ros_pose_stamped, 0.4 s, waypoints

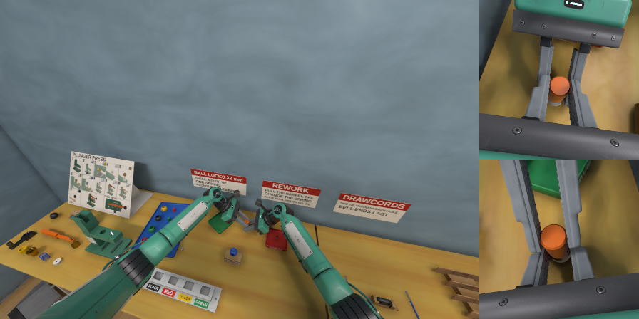R 663 41 18, 5 75 -66, 100 -7 0, 24. L 663 45 53, -6 -74 -67, -100 9 0, 23. Camera 145 12 743, 83 10 -54, 12 -99 0
right_pose: {position: {x: 0.6626, y: 0.0409, z: 0.0181}, orientation: {x: -0.666, y: -0.623, z: -0.299, w: 0.280}}
right_gripper: {position: 0.0244}
left_pose: {position: {x: 0.6630, y: 0.0454, z: 0.0528}, orientation: {x: 0.617, y: -0.674, z: 0.275, w: 0.299}}
left_gripper: {position: 0.0229}

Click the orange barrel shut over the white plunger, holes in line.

right_pose: {position: {x: 0.6628, y: 0.0400, z: 0.0164}, orientation: {x: -0.667, y: -0.623, z: -0.298, w: 0.280}}
right_gripper: {position: 0.0374}
left_pose: {position: {x: 0.6632, y: 0.0454, z: 0.0501}, orientation: {x: 0.616, y: -0.674, z: 0.274, w: 0.301}}
left_gripper: {position: 0.0399}
